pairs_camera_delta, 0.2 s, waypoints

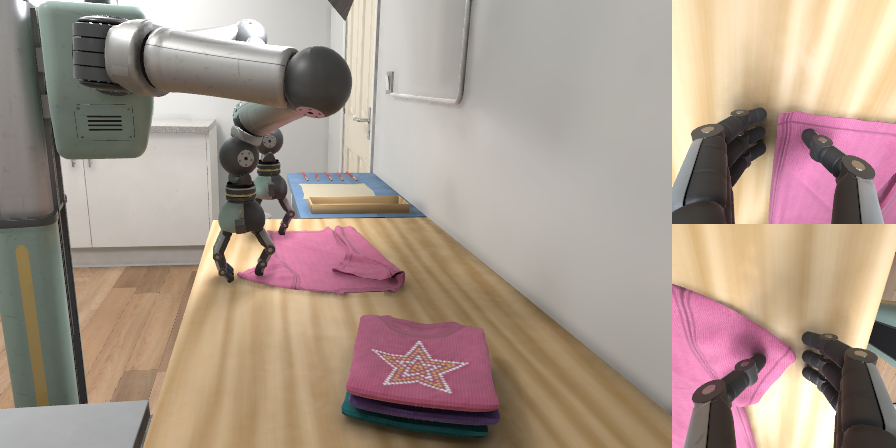R -188 93 1068, -1 96 27, -98 5 -20, 41, tips 0 -30 145, 23 29 147, 0 29 147, -23 29 147. L -171 15 1352, -1 96 27, 97 -5 22, 41, tips 0 30 145, 23 -28 147, 0 -29 147, -23 -28 147. Base. Camera 398, 3 -96 -27

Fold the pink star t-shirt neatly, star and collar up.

R: position x=+2 y=+2 z=+0 grip=-13 thumb thumb_x=+0 thumb_y=+10 thumb_z=-2 index index_x=+0 index_y=-5 index_z=-1 middle middle_x=+0 middle_y=-6 middle_z=-1 ring ring_x=+0 ring_y=-5 ring_z=-1 | L: position x=+2 y=+2 z=+1 rotation rx=+0.0 ry=+0.0 rz=+0.3 grip=-15 thumb thumb_x=+0 thumb_y=-11 thumb_z=-3 index index_x=+0 index_y=+5 index_z=-1 middle middle_x=+0 middle_y=+7 middle_z=-1 ring ring_x=+0 ring_y=+5 ring_z=-1 | base forward=+0 left=+0 turn_left=+0.0
